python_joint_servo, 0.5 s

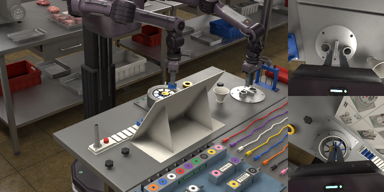R joints 98 0 -112 91 -68 7 -42, 417 60 141, 0 -1 -100, 67 -74 1, 5. L joints 81 38 -108 37 -69 14 -86, 588 452 70, 0 0 -100, 3 -100 0, 21. Torso joints 843. Base. Camera 1596 -1192 1013, -65 59 -49, 67 75 1
right.servo_j([1.712, 0.004, -1.950, 1.580, -1.194, 0.130, -0.728])
right.gripper.move(0.005)
left.servo_j([1.407, 0.670, -1.879, 0.641, -1.205, 0.241, -1.507])
left.gripper.move(0.021)
torso.move(0.843)
base.move(0.000, 0.000, 0.000)

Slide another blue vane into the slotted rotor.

right.servo_j([1.646, -0.065, -1.989, 1.497, -1.155, 0.093, -0.777])
right.gripper.move(0.000)
left.servo_j([1.401, 0.664, -1.881, 0.632, -1.201, 0.244, -1.508])
torso.move(0.845)
